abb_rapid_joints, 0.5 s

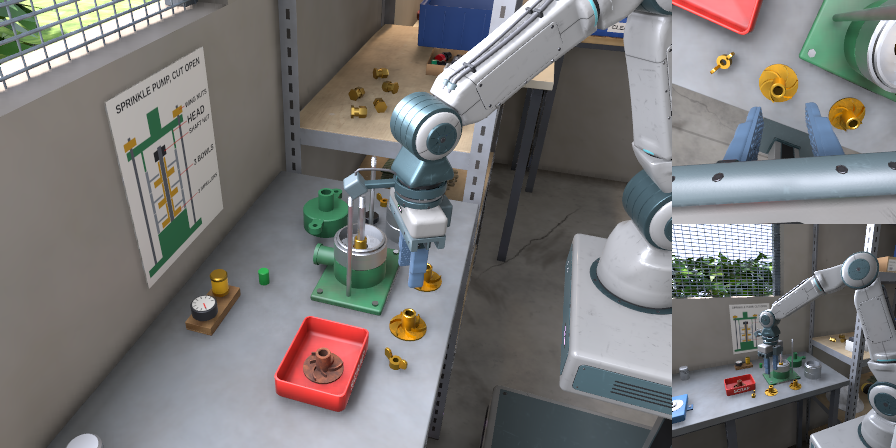R joints -19 16 21 108 -7 57 13, 420 268 112, 0 0 -100, 51 -86 0, 40. Torso joints 441. Base. Camera 303 912 629, 28 -78 -56, -94 -34 1
MoveAbsJ [-18.5,16.2,21.5,108.4,-7.1,56.7,12.7], vmax, fine, tool0;
g_MoveTo 39.8;
Set_torso [441.2];
Set_base [0.0,0.0,0.0];

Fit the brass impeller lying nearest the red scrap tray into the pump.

MoveAbsJ [-20.7,19.6,20.4,112.1,-8.9,49.9,18.3], vmax, fine, tool0;
